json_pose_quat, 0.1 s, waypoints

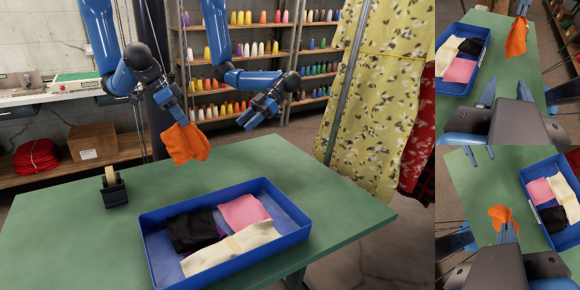R 435 -42 246, 15 46 -88, 97 -23 5, 3. L 446 174 198, 1 -82 -57, -100 0 0, 44. Base. Camera 1112 -232 548, -79 36 -49, 42 91 -1
{"right": {"position": [0.435, -0.042, 0.246], "rotation": [0.135, -0.757, -0.605, -0.208], "gripper": 0.003}, "left": {"position": [0.446, 0.174, 0.198], "rotation": [0.325, 0.627, -0.626, 0.329], "gripper": 0.044}, "base": [0.000, 0.000, 0.000]}

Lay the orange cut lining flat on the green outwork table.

{"right": {"position": [0.436, -0.041, 0.246], "rotation": [0.129, -0.730, -0.637, -0.212], "gripper": 0.004}, "left": {"position": [0.445, 0.174, 0.197]}}
